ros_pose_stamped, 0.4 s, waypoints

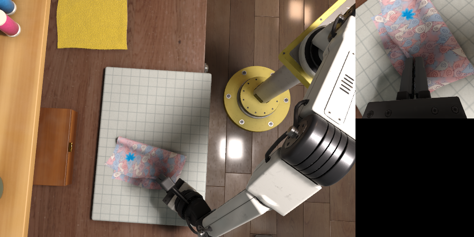R 600 -44 49, 14 -76 -64, -98 -18 0, 2. Camera 533 -66 896, -8 -8 -99, -74 67 1
pose: {position: {x: 0.6002, y: -0.0444, z: 0.0494}, orientation: {x: 0.693, y: -0.581, z: 0.327, w: 0.274}}
gripper: {position: 0.0020}

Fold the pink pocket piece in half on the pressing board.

pose: {position: {x: 0.5968, y: -0.0305, z: 0.0423}, orientation: {x: 0.739, y: -0.522, z: 0.349, w: 0.246}}
gripper: {position: 0.0030}
